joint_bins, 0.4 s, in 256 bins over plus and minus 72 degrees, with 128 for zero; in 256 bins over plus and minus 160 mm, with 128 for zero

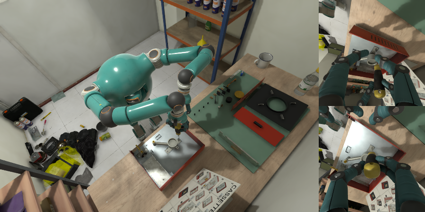R joints 134 30 -79 61 -70 101 -156, 538 30 198, 1 -2 -100, 79 61 0, 22, tips 0 -21 144, 12 17 146, -12 20 146. L joints 110 70 -57 113 -76 83 98, 473 101 166, 17 -32 -93, 90 44 2, 42, tips 0 15 146, 12 -15 147, -12 -74 146. Torso joints 410. Base. Camera 836 -186 972, -50 24 -83, 60 79 -13

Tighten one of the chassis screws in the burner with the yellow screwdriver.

130 128 122 127 133 125 166 15 128 128 128 128 128 128 128 128 128 128 128 128 128 128 128 128 86 128 128 128 128 128 128 128 128 128 129 128 128 128
